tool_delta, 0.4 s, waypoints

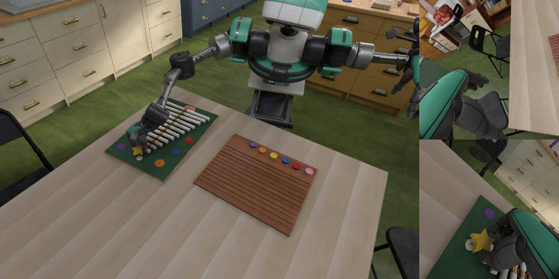R -258 703 665, 1 100 -1, -88 2 47, 12, tips 16 30 124, 15 69 126, 6 45 62, -10 42 56, -22 42 51. L 602 442 625, 0 100 0, 8 0 100, 96, tips 15 12 123, 21 -106 124, 4 -106 125, -13 -107 122, -28 -104 102. Base. Camera 760, 1 70 71, 100 -2 0

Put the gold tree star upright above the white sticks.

R503499502499500500488t501513496i502486496m500499501r500500500l501499501 L500500500 B500500500
